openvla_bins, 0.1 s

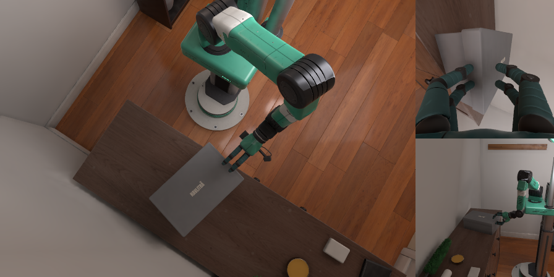R 87 97 1009, -64 66 39, -34 21 -92, 39, tips 18 -28 147, 18 28 147, -18 28 147, -18 -29 147. Camera 1140, 0 -12 -99

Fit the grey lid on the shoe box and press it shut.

131 123 118 130 130 128 79 128 128 128 128 128 128 128 128 128 128 128 128
